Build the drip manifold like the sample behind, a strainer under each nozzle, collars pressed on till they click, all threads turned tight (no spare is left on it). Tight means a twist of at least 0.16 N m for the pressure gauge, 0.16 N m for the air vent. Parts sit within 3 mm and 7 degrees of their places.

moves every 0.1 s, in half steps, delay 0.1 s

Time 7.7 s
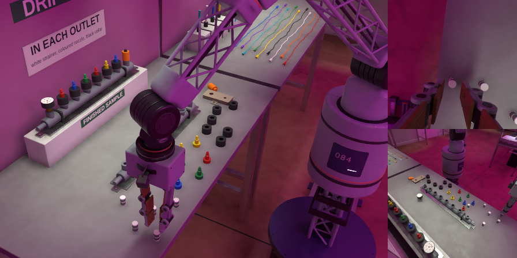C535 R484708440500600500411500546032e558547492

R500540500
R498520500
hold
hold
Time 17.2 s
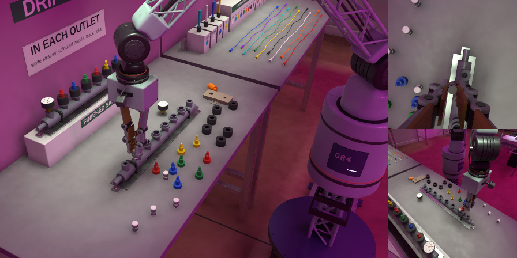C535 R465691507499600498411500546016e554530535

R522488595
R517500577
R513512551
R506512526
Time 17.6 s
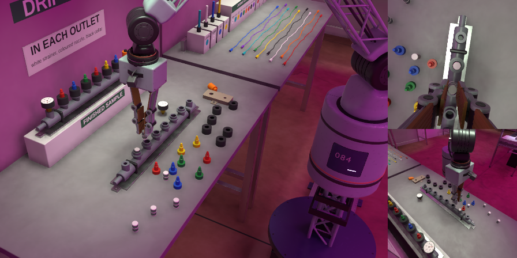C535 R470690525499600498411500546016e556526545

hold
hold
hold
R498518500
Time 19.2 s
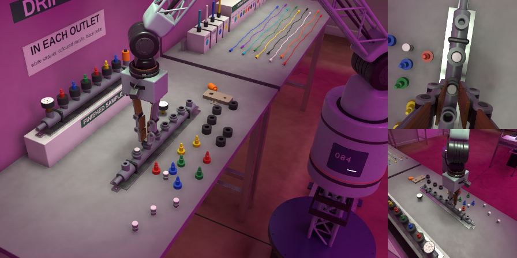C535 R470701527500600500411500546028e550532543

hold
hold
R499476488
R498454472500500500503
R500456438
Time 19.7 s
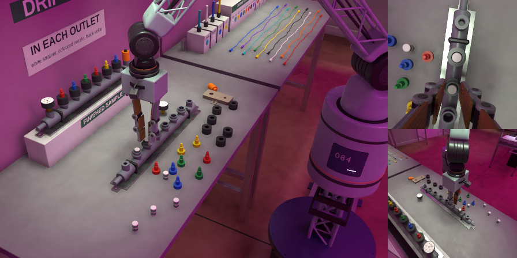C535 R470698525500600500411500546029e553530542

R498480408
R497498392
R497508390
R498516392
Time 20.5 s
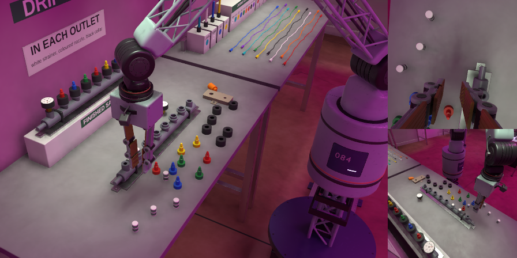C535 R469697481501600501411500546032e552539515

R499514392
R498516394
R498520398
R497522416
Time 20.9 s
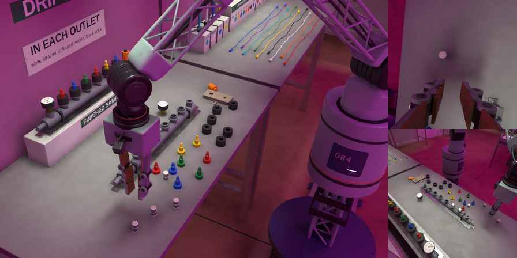C535 R469700457501600501411500546032e551548502

R499524442
R500514472
hold
R500498502
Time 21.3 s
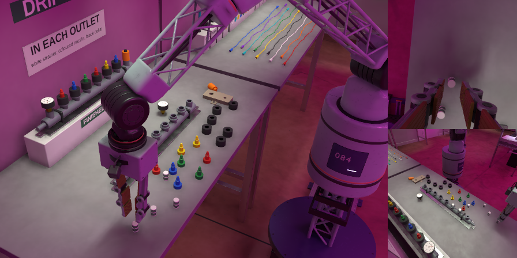C535 R468704446501600501411500546032e551552497

hold
hold
hold
hold
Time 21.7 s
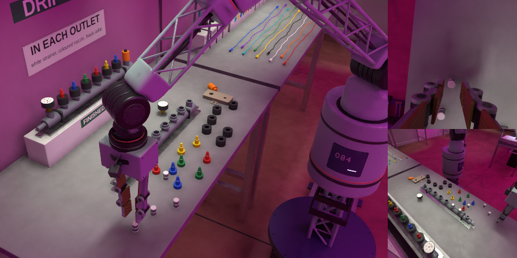C535 R468704447500600500411500546032e551551497

hold
hold
R502518502
R504536502
R502544500
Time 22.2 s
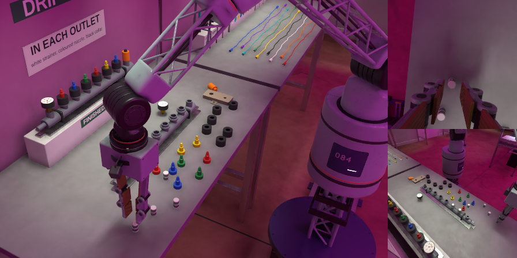C535 R469708447500600500411500546032e550553497

R500538500
R500524500
hold
hold
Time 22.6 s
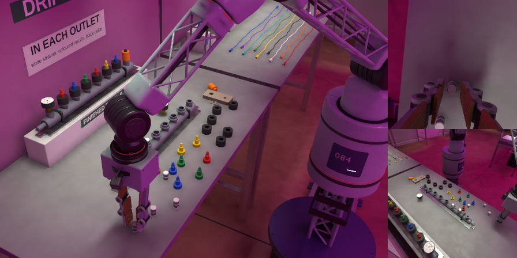C535 R469713447500600500411500546032e548556496

R500498500500500502483
R500502500
hold
hold
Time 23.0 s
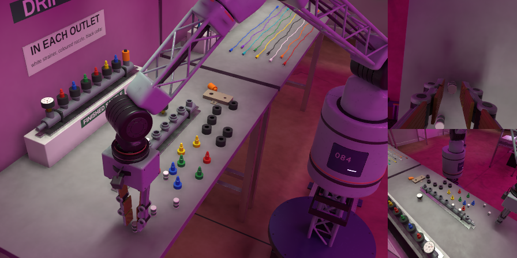C535 R469713447500600500411500546023e548556495

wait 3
R500500500500500500497
hold
hold
R503484522
R505466546
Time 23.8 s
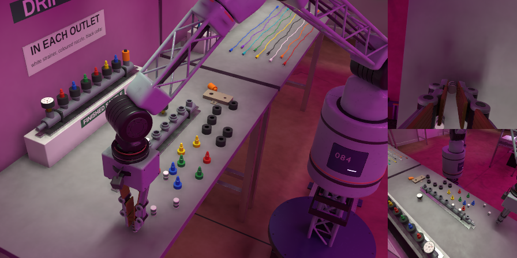C535 R469712448500600500411500546016e549554497

R506458574
R508468594
R510472606
R509472608
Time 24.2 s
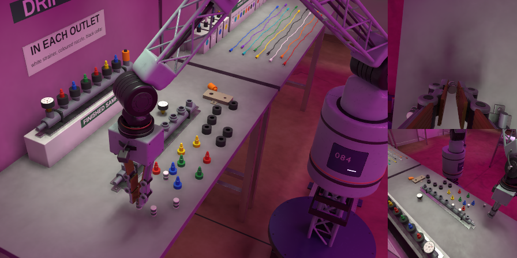C535 R471704468499600499411499546016e552543509

R509474608
R508474606
R510472606
R508474606
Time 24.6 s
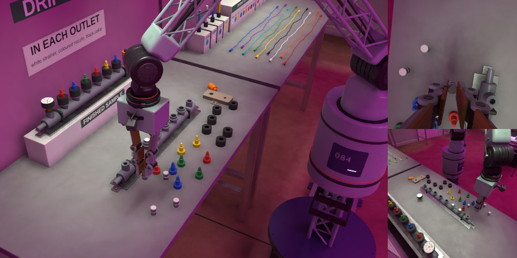C535 R473698491499600498411500546016e555533524

R509474608
R509474608
R510474608
R508474606
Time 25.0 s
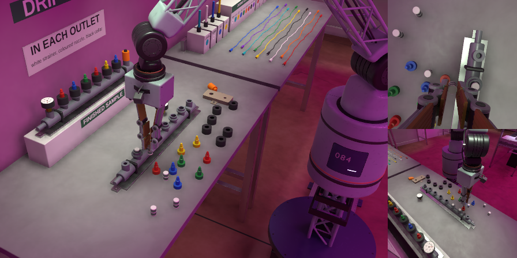C535 R475693515499600498411500546016e558526538

R508478606
R508482602
R507496584
R506506560
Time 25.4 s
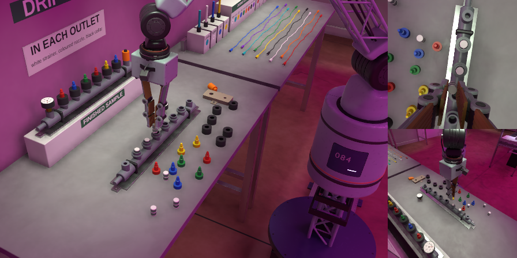C535 R477689534499600498411500546016e561522548

R502510530
hold
hold
R500500500
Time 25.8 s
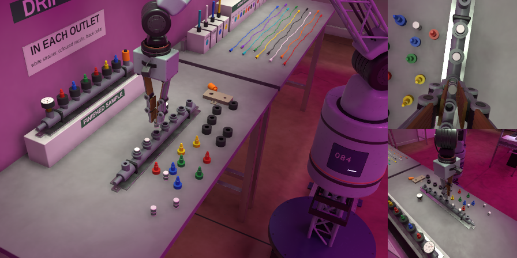C535 R477690540500600499411500546016e560522552

hold
hold
R498516500
R498532500
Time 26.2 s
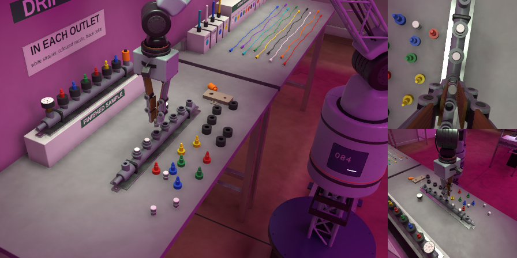C535 R477691540500600500411500546016e559522552

R498536500
R500528500
R500528500
R498530500
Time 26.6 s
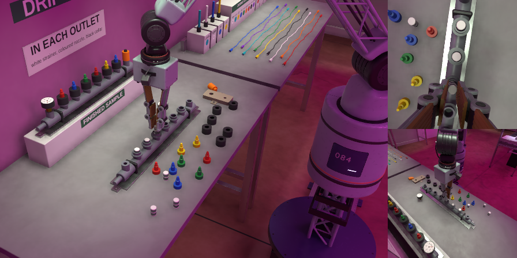C535 R477699540500600500411500546016e555526551

R500518500
hold
hold
hold
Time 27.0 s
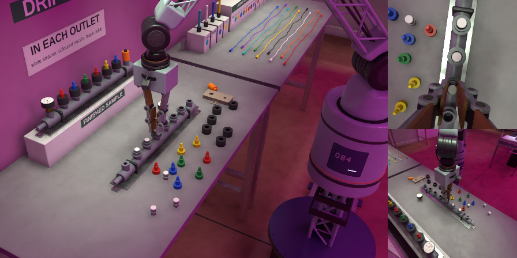C535 R477701540500600500411500546016e554527551

hold
hold
R500502500500502500512
hold
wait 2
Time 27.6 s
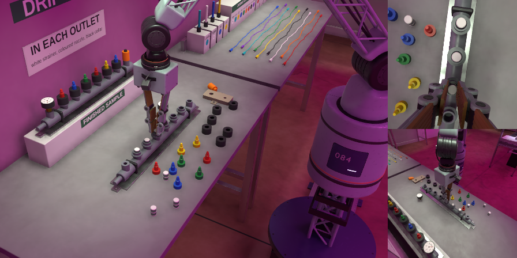C535 R477701540500600500412500547017e554527551

R500500500
hold
hold
hold
R499476488
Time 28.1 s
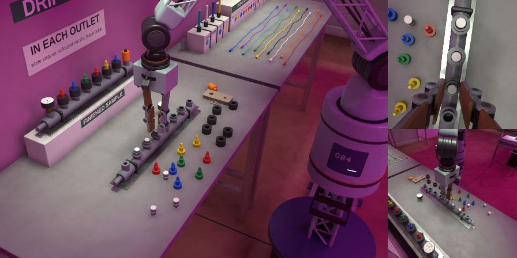C535 R477701540500600500412500547029e554527551

R500456472500500500503
R504458440
R503478410
R506498393
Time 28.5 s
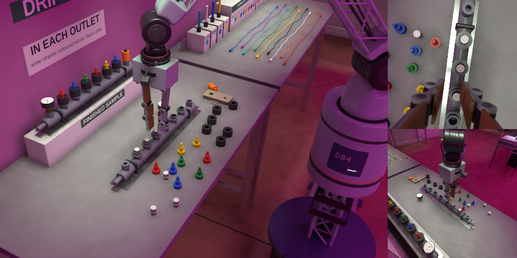C535 R477694531499600500412499547032e558524548

R506508393
R504514394
R506514393
R506514393
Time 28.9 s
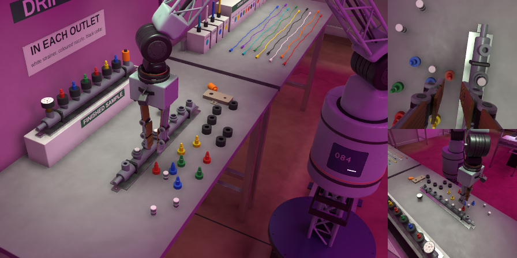C535 R479696504500600501412499547032e558528530

R504516396
R504514396
R506514393
R506516393
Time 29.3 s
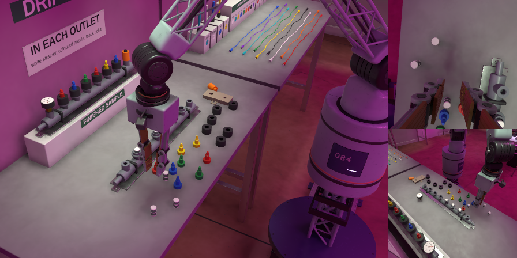C535 R480699481500600502412499547032e558533516

R504518398
R503522420
R503522444
R500516474
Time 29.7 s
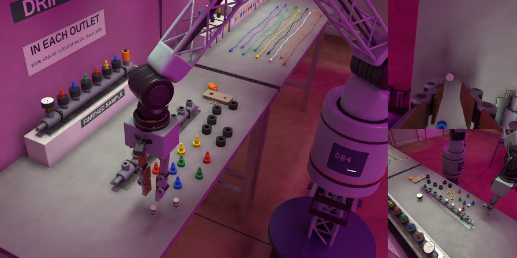C535 R481703463500600502412499547032e557540505

R500506492
hold
hold
R498518502
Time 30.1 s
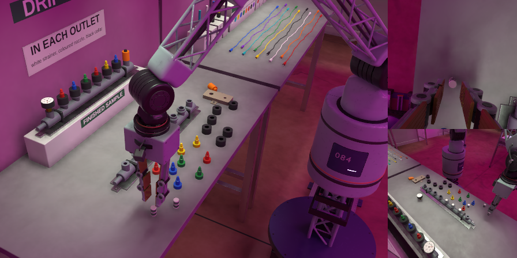C535 R481704462500600500412500547032e557540505

R498538502
R498546500
R500538500500498500500
R500520500
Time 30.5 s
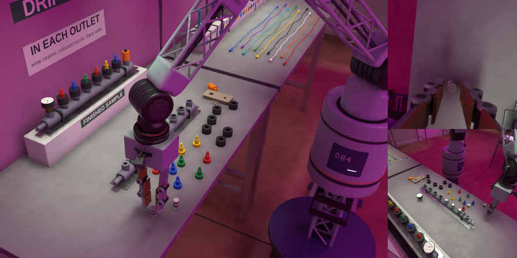C535 R480711462500600500411500547032e554543504

R500506500
hold
R500500500500500500483
R500502500
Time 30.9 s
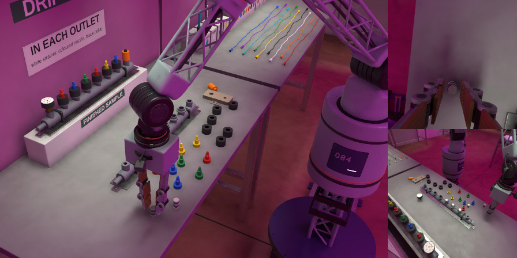C535 R480713462500600500411500546032e553545503

hold
hold
hold
hold
R501484520500500500497
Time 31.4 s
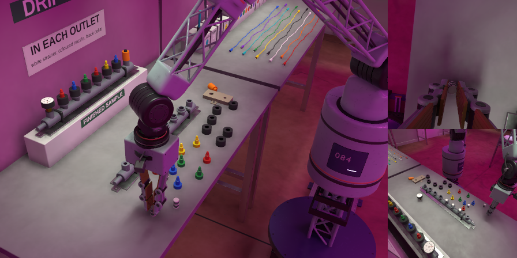C535 R480713462500600500411500546017e553545503

R503468544
R502460574
R504466594
R504470604
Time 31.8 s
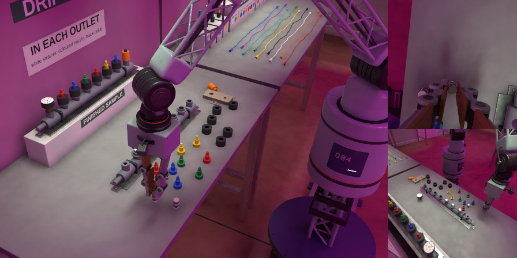C535 R481706477499600500411499546016e556537513

R504472604
R504476604
R504474606
R502474604
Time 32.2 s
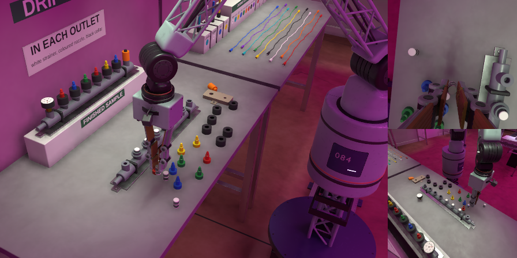C535 R482700500499600499411500546016e558529528

R502474604
R504474604
R504474606
R502474606
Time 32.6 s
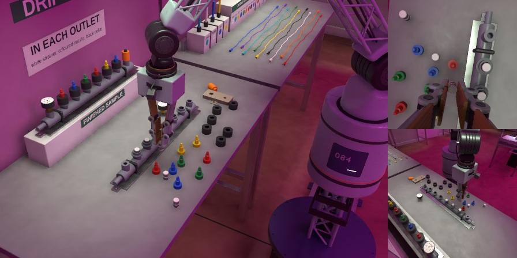C535 R483694523499600499411500546016e561522542

R502476604
R504476604
R504482600
R503496582
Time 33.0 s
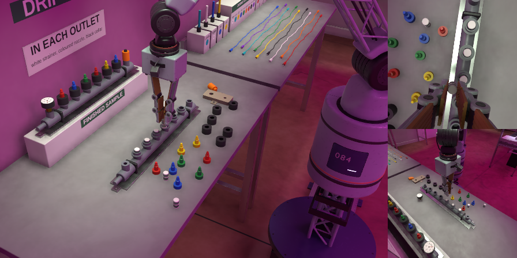C535 R484689546499600498411500546016e564518555

R502508558
R498510528
R498504508
hold
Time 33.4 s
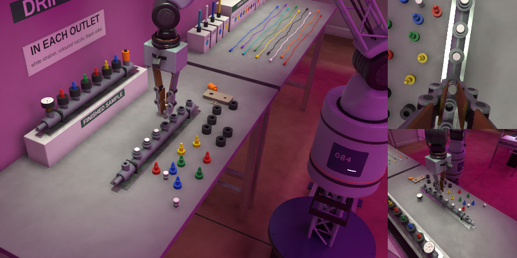C535 R484690554500600499411500546016e564518560

hold
R498516500
R496532498
R496534498
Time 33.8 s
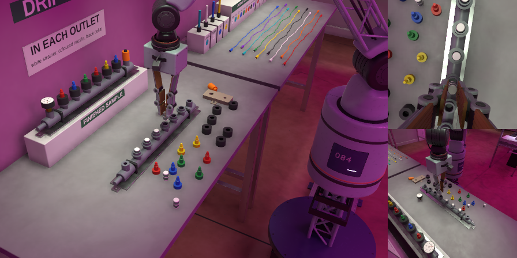C535 R484694554500600500411500546016e561520559

R500528500
R502528500
R500530500
R500518500
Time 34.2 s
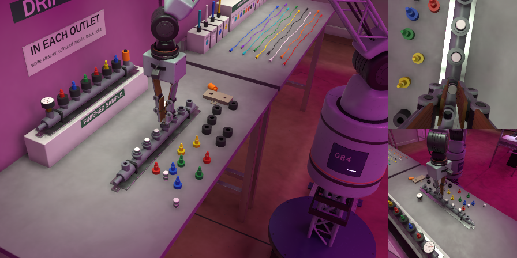C535 R484700553500600500411500546016e557524558

hold
R500500500
hold
R500500500500500500512
hold
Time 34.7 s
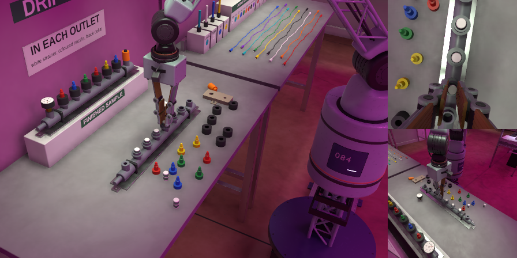C535 R484701554500600500411500546016e557524558

hold
hold
hold
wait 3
R501478490
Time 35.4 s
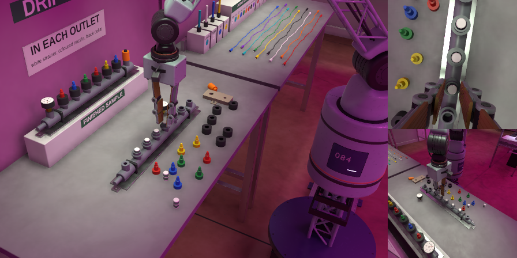C535 R484701554500600500411500546029e557524558

R502458474500500500503
R504462440
R505484410
R506504395
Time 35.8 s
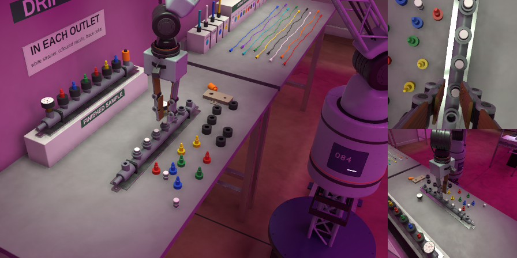C535 R484694544500600500411500546032e562521552

R508512395
R506520397
R506520397
R508522397
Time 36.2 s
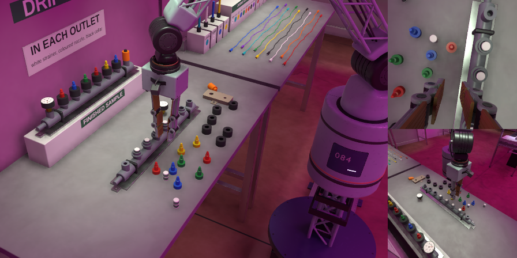C535 R486697521500600502411499546032e560524538

R508524399
R505526420
R503526446
R500516474
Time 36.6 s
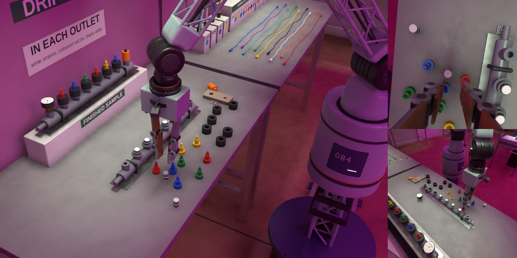C535 R487702502500600502411499546032e559529526

R500506492
hold
R500500500
R500502500
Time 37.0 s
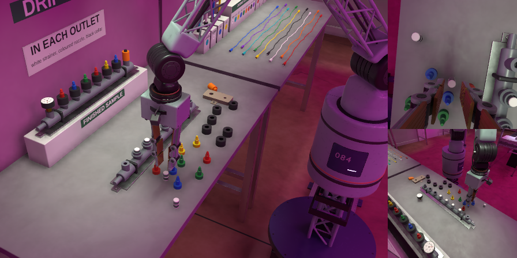C535 R487704500500600501411500546032e558529526

R500518500
R500536500
R502544500
R502538500
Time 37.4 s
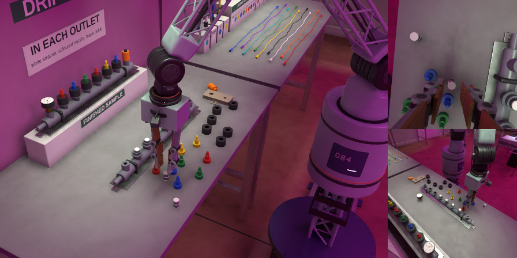C535 R487709500500600500411500546032e555532525

R500522500
hold
hold
R500500500498502500483
